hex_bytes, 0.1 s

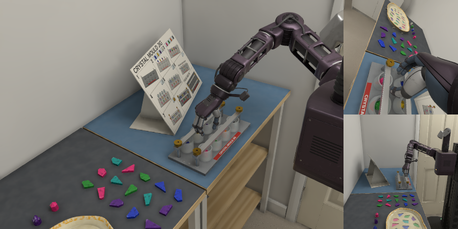R 81 638 831, 1 100 0, -89 1 -45, 37, tips 12 15 104, 20 64 105, 5 64 105, -8 34 55, -18 33 50. Base. Camera 759, -3 57 82, 100 6 0

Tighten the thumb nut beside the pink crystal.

85E8DE83C7F28067938B3800800800800800800800800800800800800800800800800800800
